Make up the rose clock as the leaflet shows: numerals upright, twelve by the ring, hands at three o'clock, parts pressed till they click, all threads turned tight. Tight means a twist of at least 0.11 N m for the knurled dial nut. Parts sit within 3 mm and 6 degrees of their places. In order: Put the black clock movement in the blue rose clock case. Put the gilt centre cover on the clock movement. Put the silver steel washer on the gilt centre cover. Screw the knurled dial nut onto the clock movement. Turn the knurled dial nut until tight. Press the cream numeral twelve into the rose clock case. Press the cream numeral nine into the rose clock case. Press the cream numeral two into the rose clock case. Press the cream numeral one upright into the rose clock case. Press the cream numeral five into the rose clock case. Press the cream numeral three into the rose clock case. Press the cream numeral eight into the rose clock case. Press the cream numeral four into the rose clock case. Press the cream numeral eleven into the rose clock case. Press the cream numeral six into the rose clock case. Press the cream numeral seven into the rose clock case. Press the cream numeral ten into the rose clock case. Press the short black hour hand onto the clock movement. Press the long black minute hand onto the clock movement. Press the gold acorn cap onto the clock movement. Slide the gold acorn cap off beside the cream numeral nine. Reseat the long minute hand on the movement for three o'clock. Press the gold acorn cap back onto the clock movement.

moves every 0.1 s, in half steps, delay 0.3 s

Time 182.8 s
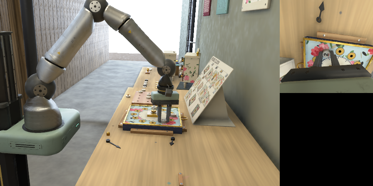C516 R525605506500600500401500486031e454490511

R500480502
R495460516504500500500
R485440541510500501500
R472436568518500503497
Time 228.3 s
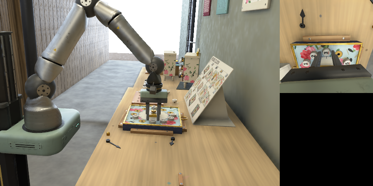C516 R513601505500600500400500502033e445486518

R500480614
R500486618
R500492618
R500494620
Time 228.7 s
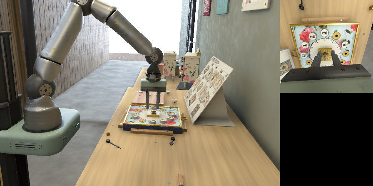C516 R513594524500600500400500502033e439484522

R500496618
R500500618
R500502618502500500503
R500504618e503536558
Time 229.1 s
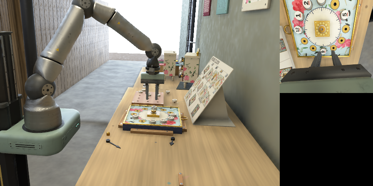C516 R513592550500600500400500502033e437487532

R500506618
R500510620
R500514616
R500518618
